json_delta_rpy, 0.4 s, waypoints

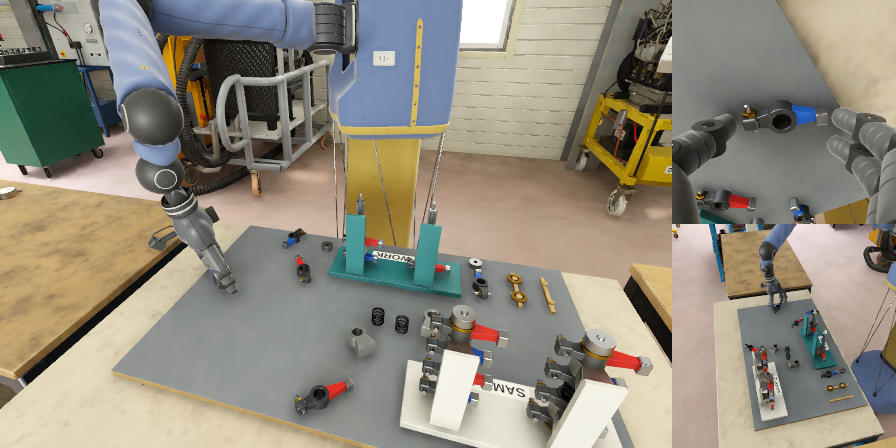R 716 -473 40, -18 18 -97, -83 -56 5, 92, tips 0 -58 177, 15 57 178, -15 57 178. Base. Camera 1342 -215 525, -86 0 -51, 1 100 -1

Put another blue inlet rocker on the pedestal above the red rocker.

{"arm": {"position": {"x": -0.2, "y": -0.3, "z": -0.8}, "grip": 0.45, "thumb": {"thumb_x": 0.0, "thumb_y": 10.0, "thumb_z": 0.1}, "index": {"index_x": 0.0, "index_y": -9.5, "index_z": 0.0}, "middle": {"middle_x": 0.0, "middle_y": -9.5, "middle_z": 0.5}}}
